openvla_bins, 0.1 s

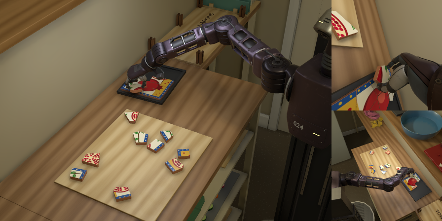R -120 -97 1921, -4 59 81, -100 5 -8, 28, tips 13 12 104, 13 67 105, 6 37 53, -8 36 47, -18 35 42. Base. Camera 1138, 1 -80 -60

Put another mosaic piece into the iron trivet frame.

133 118 143 128 142 139 39 128 128 128 128 128 128 128 128 128 128 128 128 128 128 128 128 128 128
